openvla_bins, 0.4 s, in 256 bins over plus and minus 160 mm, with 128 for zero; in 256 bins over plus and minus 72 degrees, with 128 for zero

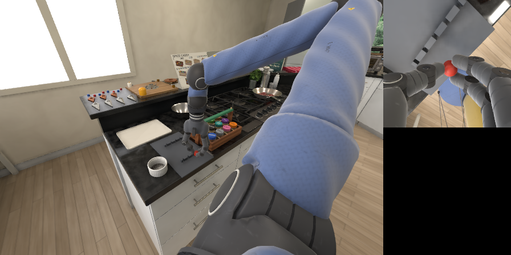R 19 114 715, -1 86 52, 97 14 -20, 8, tips 0 -14 175, 15 16 177, -15 15 177. Base. Head -59 31. Camera 543, 0 -85 -52

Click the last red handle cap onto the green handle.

162 62 148 128 131 129 0 128 128 128 128 128 128 128 128 128 128 128 128 128 128
